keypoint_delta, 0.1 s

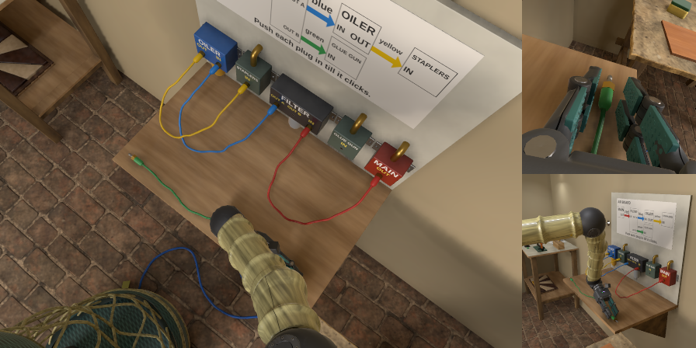R 100 1016 50, 69 50 -53, -60 -1 -80, 30. Camera 1851, 2 95 31, 100 -3 0

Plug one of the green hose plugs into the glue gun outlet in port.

R502504498500501501500501501
